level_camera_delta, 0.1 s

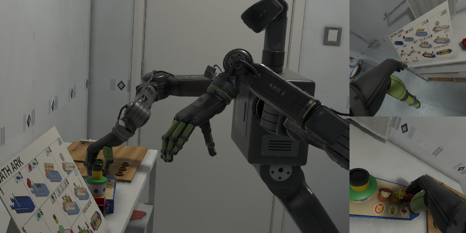R -199 553 1691, -2 99 -11, -97 1 23, 20, tips 14 27 125, 21 63 126, 4 62 125, -12 78 122, -28 80 109. L 54 346 1254, 1 100 0, 91 0 42, 96, tips 15 12 123, 21 -106 124, 4 -106 125, -13 -107 122, -28 -104 102. Base. Camera 613, 1 21 98, 100 -6 0

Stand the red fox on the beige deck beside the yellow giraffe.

R500501500500500500485t499505499i500499500m500496499r500500500l500500500 L500500500 B500500500
